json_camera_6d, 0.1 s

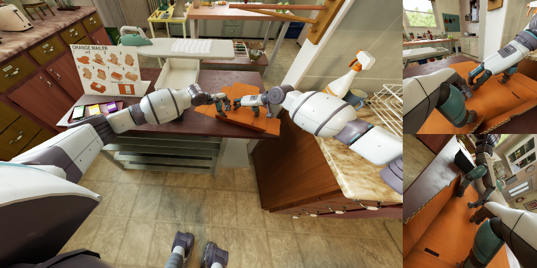R 277 -143 841, 13 29 95, -87 -42 25, 119, tips 22 -14 151, 30 124 155, 6 130 155. L 150 -137 823, 48 63 61, -46 77 -44, 35, tips 21 -31 153, 30 -86 154, 6 -87 154. Base. Head 18 55. Camera 624, 0 -58 -82
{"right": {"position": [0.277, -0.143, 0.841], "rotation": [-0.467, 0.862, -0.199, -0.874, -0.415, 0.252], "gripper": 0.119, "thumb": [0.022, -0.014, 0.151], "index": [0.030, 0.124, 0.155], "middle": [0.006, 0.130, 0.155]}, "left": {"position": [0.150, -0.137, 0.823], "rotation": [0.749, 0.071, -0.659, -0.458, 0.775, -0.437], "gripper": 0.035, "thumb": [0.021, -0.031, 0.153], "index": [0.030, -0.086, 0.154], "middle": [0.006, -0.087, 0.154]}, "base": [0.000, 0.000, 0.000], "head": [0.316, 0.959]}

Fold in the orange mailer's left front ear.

{"right": {"position": [0.280, -0.127, 0.861], "rotation": [-0.448, 0.868, -0.214, -0.883, -0.393, 0.256], "gripper": 0.105, "thumb": [0.026, -0.009, 0.152], "index": [0.036, 0.112, 0.158], "middle": [0.006, 0.130, 0.155]}, "left": {"position": [0.152, -0.134, 0.824], "rotation": [0.749, 0.068, -0.659, -0.457, 0.773, -0.440], "gripper": 0.036, "thumb": [0.023, -0.030, 0.153], "index": [0.030, -0.087, 0.154], "middle": [0.006, -0.087, 0.154]}, "base": [0.000, 0.000, 0.000], "head": [0.316, 0.959]}
